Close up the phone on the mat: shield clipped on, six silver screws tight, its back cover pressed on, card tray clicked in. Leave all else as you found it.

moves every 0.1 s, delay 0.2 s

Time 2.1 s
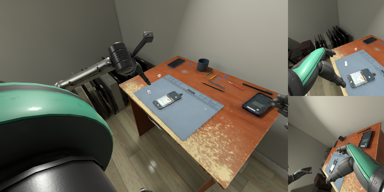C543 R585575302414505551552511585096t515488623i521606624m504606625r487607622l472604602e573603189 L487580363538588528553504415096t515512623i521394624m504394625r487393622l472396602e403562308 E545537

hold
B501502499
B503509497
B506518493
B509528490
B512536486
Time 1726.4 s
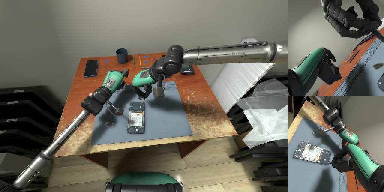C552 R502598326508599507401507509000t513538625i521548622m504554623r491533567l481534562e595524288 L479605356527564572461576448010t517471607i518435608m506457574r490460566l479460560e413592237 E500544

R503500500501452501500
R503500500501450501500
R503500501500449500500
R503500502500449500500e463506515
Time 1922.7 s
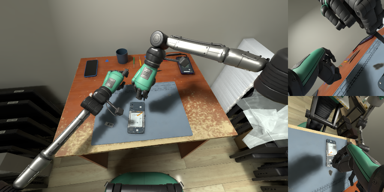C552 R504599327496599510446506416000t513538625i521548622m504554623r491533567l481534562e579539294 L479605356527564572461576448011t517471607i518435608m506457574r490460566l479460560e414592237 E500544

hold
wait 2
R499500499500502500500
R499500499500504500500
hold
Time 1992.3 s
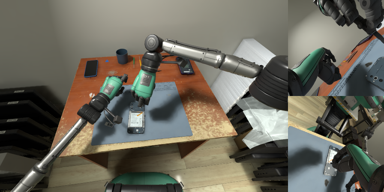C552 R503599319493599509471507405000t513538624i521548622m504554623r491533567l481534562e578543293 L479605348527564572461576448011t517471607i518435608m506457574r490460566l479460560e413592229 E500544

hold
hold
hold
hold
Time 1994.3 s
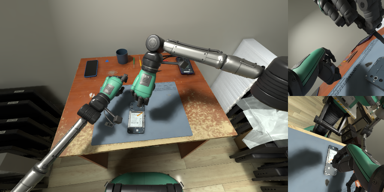C552 R503599319494599510464507407000t513538624i521548622m504554623r491533567l481534562e579543293 L479605348527564572461576448011t517471607i518435608m506457574r490460566l479460560e413592229 E500544

R500500499500504500500
hold
hold
hold
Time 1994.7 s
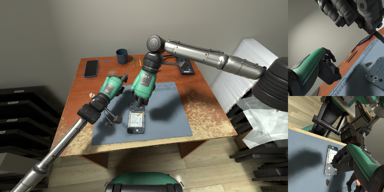C552 R503599319494599510461507408000t513538624i521548622m504554623r491533567l481534562e580544292 L479605348527564572461576448011t517471607i518435608m506457574r490460566l479460560e413592229 E500544

hold
hold
hold
hold
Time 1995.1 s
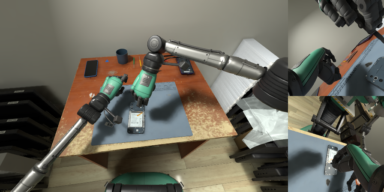C552 R503599319494599510461507408000t513538624i521548622m504554623r491533567l481534562e580544292 L479605348527564572461576448011t517471607i518435608m506457574r490460566l479460560e413592229 E500544

hold
hold
hold
hold
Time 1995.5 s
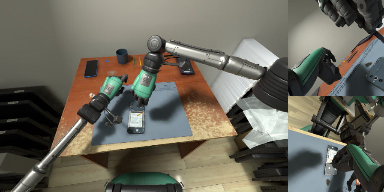C552 R503599319494599510461507408000t513538624i521548622m504554623r491533567l481534562e580544292 L479605348527564572461576448011t517471607i518435608m506457574r490460566l479460560e413592229 E500544

hold
hold
hold
hold
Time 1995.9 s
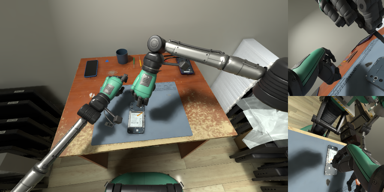C552 R503599319494599510461507408000t513538624i521548622m504554623r491533567l481534562e580544292 L479605348527564572461576448011t517471607i518435608m506457574r490460566l479460560e413592229 E500544

hold
hold
hold
hold
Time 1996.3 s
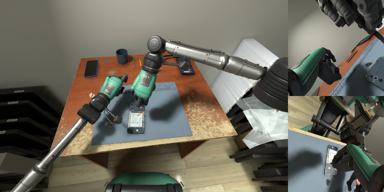C552 R503599319494599510461507408000t513538624i521548622m504554623r491533567l481534562e580544293 L479605348527564572461576448011t517471607i518435608m506457574r490460566l479460560e413592229 E500544

hold
hold
hold
hold
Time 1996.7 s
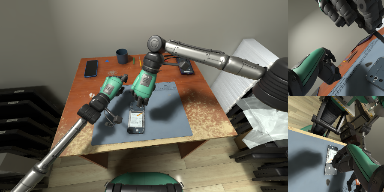C552 R503599319494599510461507408000t513538624i521548622m504554623r491533567l481534562e580544293 L479605348527564572461576448011t517471607i518435608m506457574r490460566l479460560e413592229 E500544

hold
hold
hold
hold
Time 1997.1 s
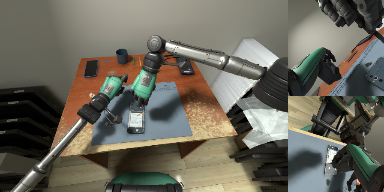C552 R503599319494599510461507408000t513538624i521548622m504554623r491533567l481534562e580544293 L479605348527564572461576448011t517471607i518435608m506457574r490460566l479460560e413592229 E500544

hold
hold
hold
hold
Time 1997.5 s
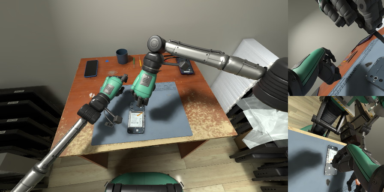C552 R503599319494599510461507408000t513538624i521548622m504554623r491533567l481534562e580544293 L479605348527564572461576448011t517471607i518435608m506457574r490460566l479460560e413592229 E500544

hold
hold
hold
hold
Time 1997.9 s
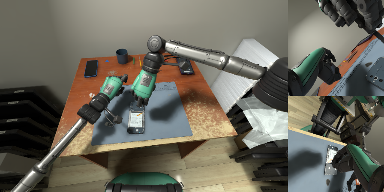C552 R503599319494599510461507408000t513538624i521548622m504554623r491533567l481534562e580544293 L479605348527564572461576448011t517471607i518435608m506457574r490460566l479460560e413592229 E500544

hold
hold
R500500500500502500500
R500500500500504500500
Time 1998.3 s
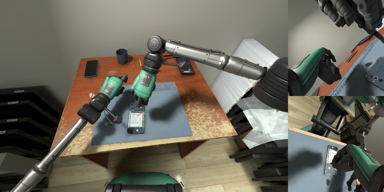C552 R503599319494599510461507408000t513538624i521548622m504554623r491533567l481534562e580544293 L479605348527564572461576448011t517471607i518435608m506457574r490460566l479460560e413592229 E500544

hold
hold
hold
hold
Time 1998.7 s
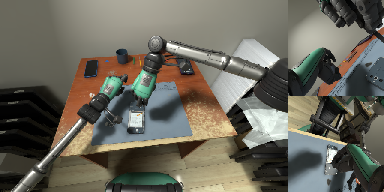C552 R503599319494599510458507410000t513538624i521548622m504554623r491533567l481534562e581544292 L479605348527564572461576448011t517471607i518435608m506457574r490460566l479460560e413592229 E500544

hold
hold
R500499499500502500500
R500499499500504499500
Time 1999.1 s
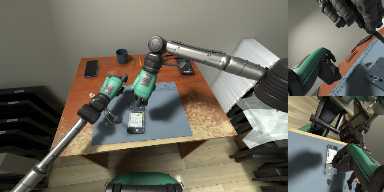C552 R503599319494599510458507410000t513538624i521548622m504554623r491533567l481534562e581544292 L479605348527564572461576448011t517471607i518435608m506457574r490460566l479460560e413592229 E500544

hold
R500500500500501500500
hold
hold
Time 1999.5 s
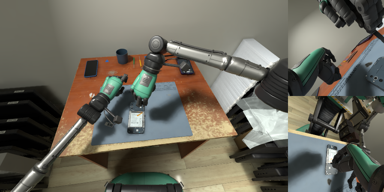C552 R503599319495599510454507411000t513538624i521548622m504554623r491533567l481534562e582544292 L479605348527564572461576448011t517471607i518435608m506457574r490460566l479460560e413592229 E500544

hold
hold
hold
R500500500
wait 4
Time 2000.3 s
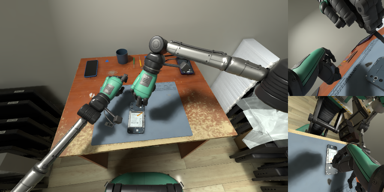C552 R503599319495599510454507411000t513538624i521548622m504554623r491533567l481534562e582544292 L479605348527564572461576448011t517471607i518435608m506457574r490460566l479460560e413592229 E500544

hold
hold
hold
hold
hold
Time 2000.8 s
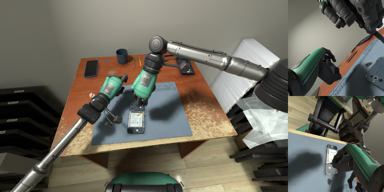C552 R503599319495599510454507411000t513538624i521548622m504554623r491533567l481534562e582544292 L479605348527564572461576448011t517471607i518435608m506457574r490460566l479460560e413592229 E500544

hold
hold
hold
hold
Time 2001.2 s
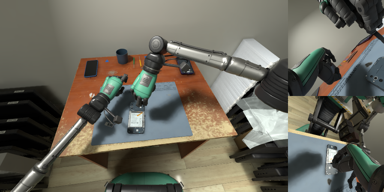C552 R503599319495599510454507411000t513538624i521548622m504554623r491533567l481534562e582544292 L479605348527564572461576448011t517471607i518435608m506457574r490460566l479460560e413592229 E500544

hold
hold
hold
hold
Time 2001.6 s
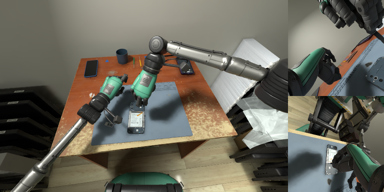C552 R503599319495599510454507411000t513538624i521548622m504554623r491533567l481534562e582544292 L479605348527564572461576448011t517471607i518435608m506457574r490460566l479460560e413592229 E500544

hold
hold
hold
hold
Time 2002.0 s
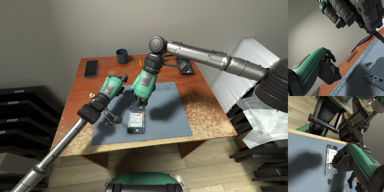C552 R503599319495599510454507411000t513538624i521548622m504554623r491533567l481534562e582544292 L479605348527564572461576448011t517471607i518435608m506457574r490460566l479460560e413592229 E500544

hold
hold
hold
hold
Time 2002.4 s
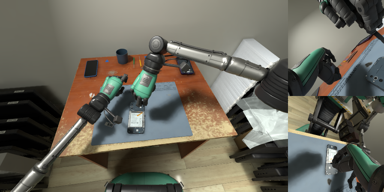C552 R503599319495599510454507411000t513538624i521548622m504554623r491533567l481534562e582544292 L479605348527564572461576448011t517471607i518435608m506457574r490460566l479460560e413592229 E500544

hold
hold
hold
hold
